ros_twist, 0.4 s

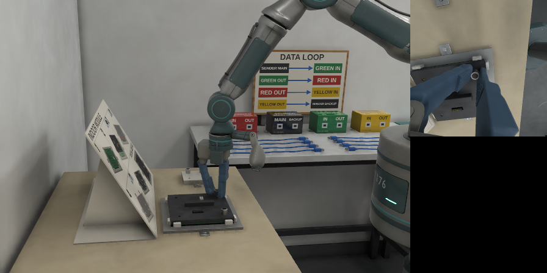R 599 -124 37, 0 0 -100, -89 45 0, 15. Base. Camera 822 932 498, -16 -95 -27, -99 16 2

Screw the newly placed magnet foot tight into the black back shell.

twist: {linear: {x: 0.013, y: 0.007, z: 0.000}, angular: {x: 0.00, y: 0.01, z: -2.20}}
gripper: {position: 0.011}
cmd_vel: {linear: {x: 0.000, y: 0.000}, angular: {z: 0.000}}
